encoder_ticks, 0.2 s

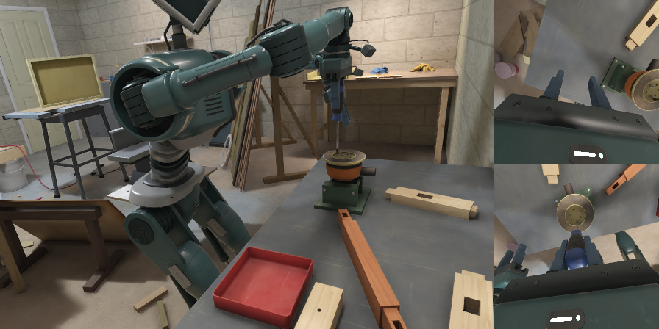R joints 104 -2 -84 73 -78 99 -88, 434 87 1054, 0 0 -100, -26 -97 -1, 28. L joints 97 69 -94 118 80 -79 -132, 456 300 958, 31 0 -95, -3 -100 -1, 46. Torso joints 357. Base. Camera 464 -837 1227, -30 89 -34, 95 28 -10
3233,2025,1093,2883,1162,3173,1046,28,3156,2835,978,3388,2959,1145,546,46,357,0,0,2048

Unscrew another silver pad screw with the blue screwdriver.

3246,2028,1078,2885,1177,3163,1342,0,3156,2835,977,3388,2959,1145,546,46,357,0,0,2048
